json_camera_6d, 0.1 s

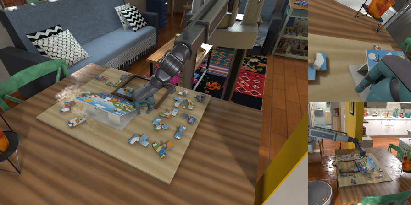R -46 40 782, -2 79 62, -98 10 -16, 7, tips 15 29 122, 15 66 123, 6 36 87, -9 31 78, -19 32 70. Base. Camera 596, 0 -78 -63
{"arm": {"position": [-0.046, 0.040, 0.782], "rotation": [0.192, 0.609, -0.769, -0.981, 0.104, -0.163], "gripper": 0.007, "thumb": [0.015, 0.029, 0.122], "index": [0.015, 0.066, 0.123], "middle": [0.006, 0.036, 0.087], "ring": [-0.009, 0.031, 0.078], "little": [-0.019, 0.032, 0.070]}, "base": [0.000, 0.000, 0.000]}

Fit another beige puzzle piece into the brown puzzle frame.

{"arm": {"position": [-0.042, 0.077, 0.737], "rotation": [0.053, 0.621, -0.782, -0.999, 0.026, -0.047], "gripper": 0.008, "thumb": [0.015, 0.029, 0.122], "index": [0.015, 0.066, 0.123], "middle": [0.006, 0.036, 0.087], "ring": [-0.008, 0.031, 0.078], "little": [-0.018, 0.032, 0.071]}, "base": [0.000, 0.000, 0.000]}
